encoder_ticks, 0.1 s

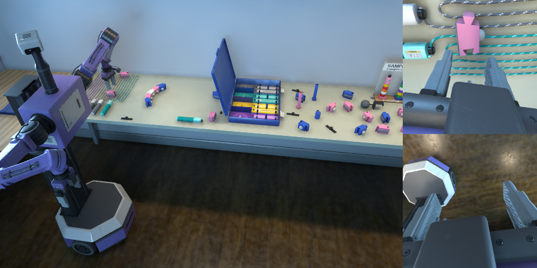R joints 103 103 96 117 43 139 142, 349 -481 250, 0 0 -100, 0 -100 0, 94. L joints 142 32 -88 123 74 -50 40, 44 596 94, 0 0 -100, 22 98 0, 49. Torso joints 689. Base. Camera 1095 -1232 1298, -17 74 -65, 98 18 -5
3224,3215,3140,3376,2539,3627,3664,94,3668,2409,1046,3442,2895,1477,2500,49,689,0,0,2048

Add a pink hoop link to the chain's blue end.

3224,3214,3140,3376,2539,3627,3664,94,3661,2424,1027,3440,2908,1468,2620,49,689,0,0,2048
